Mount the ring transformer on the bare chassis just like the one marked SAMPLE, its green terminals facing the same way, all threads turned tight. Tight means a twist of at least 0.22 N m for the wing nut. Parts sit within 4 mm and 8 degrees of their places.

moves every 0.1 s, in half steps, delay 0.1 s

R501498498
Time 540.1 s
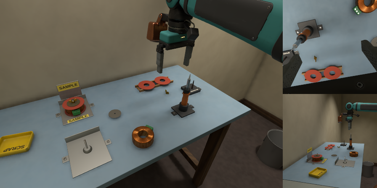C536 R530566375500600500413500451110

R500498504500498500500
R502498517500492500500
R503508540500484500500
R506526566500472500500
R505544588500464500500
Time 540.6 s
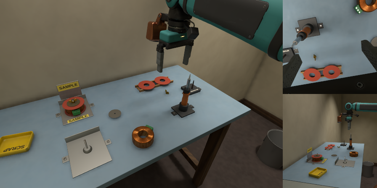C536 R530566379500600500416500446110

R507558601500460500500
R505564605500458500500
R507566604500458500500
R506566605501458501500
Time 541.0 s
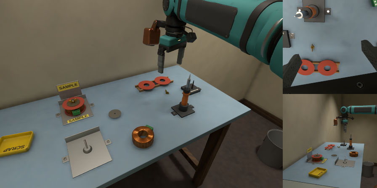C536 R531577397500600499431499427110

R507566604503458500500
R507568603503458500500
R507570604502458499500
R505568604500458500500
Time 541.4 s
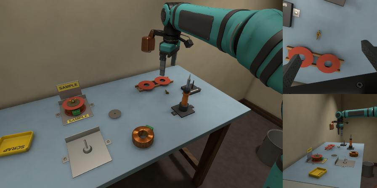C536 R532589416500600500452500412110

R505568605500458500500
R507568604500458500500
R506566602502460499500
R505562594502462499500
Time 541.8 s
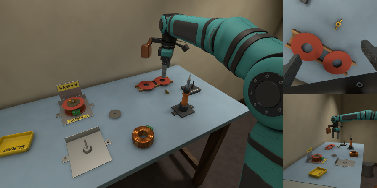C536 R533601434500600499476499403110

R505554581502468500500
R503540562500474500500
R502526540500484500500
R499512522502490500500
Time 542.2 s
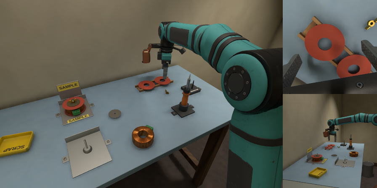C536 R534611449500600499496499400110

R500504508502496500500
hold
hold
hold
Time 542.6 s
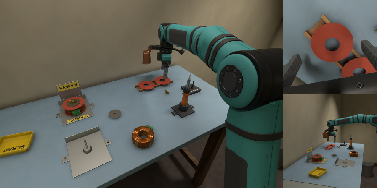C536 R534612451500600500498500400110

hold
hold
R498494496
R498494494
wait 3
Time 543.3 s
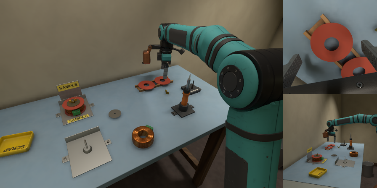C536 R534612450500600500498500400110

R498506496
R496516494
R494530492
R494538494
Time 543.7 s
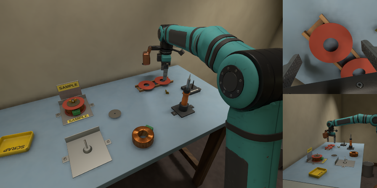C536 R534614450500600500498500400110

R494542496
R498540496
R498530498
R500518496
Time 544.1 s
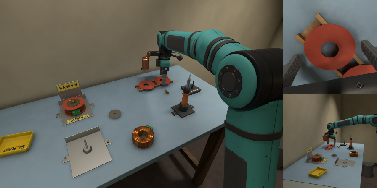C536 R533622450500600500498500400110

R500508498
hold
hold
R498496498500500500481
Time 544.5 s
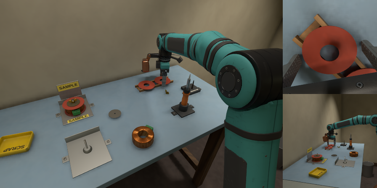C536 R533624450500600500498500400110

hold
hold
R500498498
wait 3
R500482496
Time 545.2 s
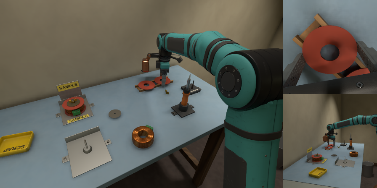C536 R533623450500600500498500400094

R498462494
R492432486
R479414470500502500500
R461414441500504500500
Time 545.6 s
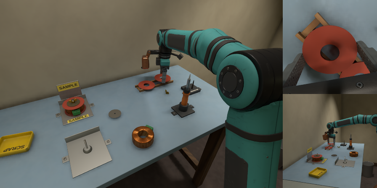C536 R532615448500600500498500400094

R440428411500508500500
R425452388500510500500
R417470379500510500500
R415486375500510500500
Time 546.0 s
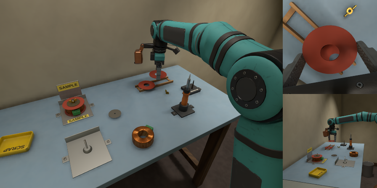C536 R520605431500600500493500400094

R415492374500510500500
R415494373498510502500
R414494372498510502500
R414496373498510502500
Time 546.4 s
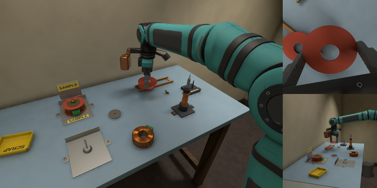C536 R507604412501600500487500401094

R414496374500510500500
R414496375500510500500
R414494375500512502500
R416496373498512502500
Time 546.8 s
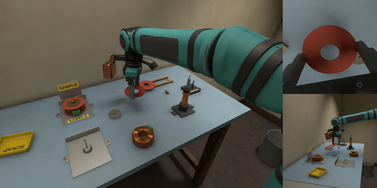C536 R490604387501600500480501402094

R415494374498510502500
R414496374498510502500
R414496374498510500500
R415496375498510500500
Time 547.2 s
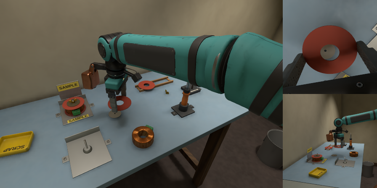C536 R475603365501600500474500403094

R416496374498510501500
R416500374501510502500
R416504377501510502500
R425512392499510503500
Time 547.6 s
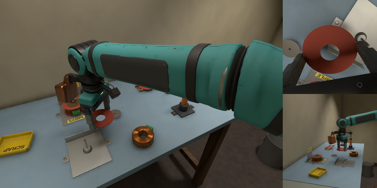C536 R462603346501600501469501405094

R438520409499508503500
R460526440
R478524463498502501500
R492516486498502501500
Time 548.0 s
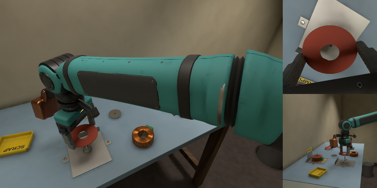C536 R452608331500600500465500406094

hold
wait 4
R503498501
hold
R504498500
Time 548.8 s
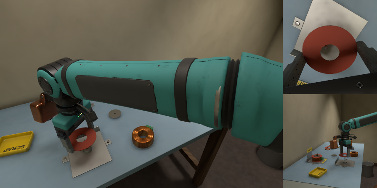C536 R451609331500600500464500407094

hold
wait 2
R504506500
R507516502
R510532503
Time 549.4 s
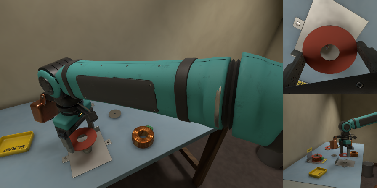C536 R452609331500600500464500407094

R508544503
R506550504
R505552502
R504546500
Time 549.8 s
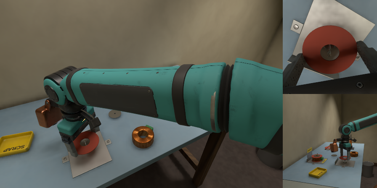C536 R453618331500600500464500407094

R504540499
R502528499
R502518499500500500511
hold
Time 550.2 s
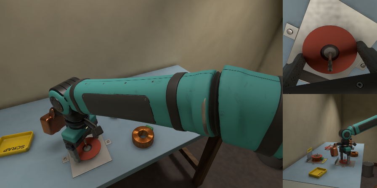C536 R453625331500600500464500407094

hold
hold
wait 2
R502484499
R502466499
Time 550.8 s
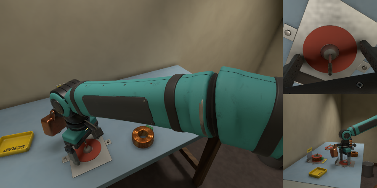C536 R453625331500600500464500407105

R509438501501498502500
R520416503501492502500
R547410510500484500500
R574418515500474500500
